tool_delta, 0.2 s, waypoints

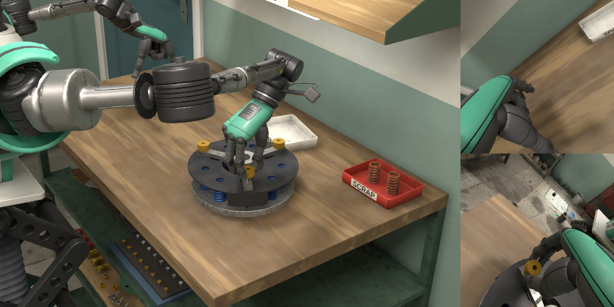R 35 687 1175, -1 100 -2, -76 -2 -64, 18, tips 15 30 125, 24 64 126, 6 62 125, -10 43 56, -22 42 51. L -194 650 1625, 1 100 0, -83 0 -55, 72, tips 16 13 123, 15 -106 124, 6 -43 74, -10 -40 66, -22 -39 59. Base. Camera 796, 0 48 87, 100 0 0

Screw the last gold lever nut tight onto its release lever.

R499500505500500500485t503521493i498486495m500493497r500499500l500500500 L500500500500500500501t500500500i500500500m500500500r500500500l500500499 B500500500
